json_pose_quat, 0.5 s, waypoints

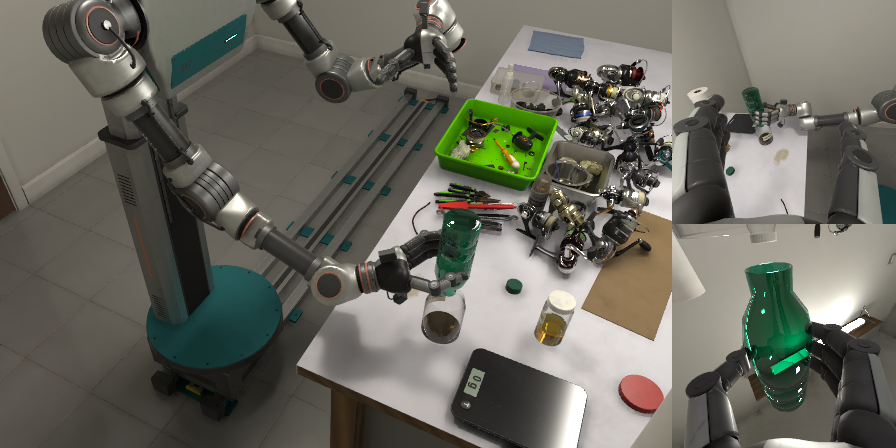R 751 -144 201, 84 47 27, -49 87 2, 57, tips 0 -42 145, 23 32 146, 0 33 146, -23 34 146. L 553 118 404, 22 -95 -21, -97 -18 -19, 126, tips 0 76 145, 23 -74 147, 0 -74 147, -23 -74 147. Camera 895 -933 953, -33 68 -66, 89 46 2
{"right": {"position": [0.751, -0.144, 0.201], "rotation": [0.769, -0.147, 0.586, 0.209], "gripper": 0.057, "thumb": [0.000, -0.042, 0.145], "index": [0.023, 0.032, 0.146], "middle": [0.000, 0.033, 0.146], "ring": [-0.023, 0.034, 0.146]}, "left": {"position": [0.553, 0.118, 0.404], "rotation": [0.344, 0.558, -0.541, 0.527], "gripper": 0.126, "thumb": [0.000, 0.076, 0.145], "index": [0.023, -0.074, 0.147], "middle": [0.000, -0.074, 0.147], "ring": [-0.023, -0.074, 0.147]}}

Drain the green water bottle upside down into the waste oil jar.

{"right": {"position": [0.750, -0.143, 0.200], "gripper": 0.043, "thumb": [0.000, -0.021, 0.142], "index": [0.023, 0.021, 0.144], "middle": [0.000, 0.021, 0.144], "ring": [-0.023, 0.022, 0.144]}}
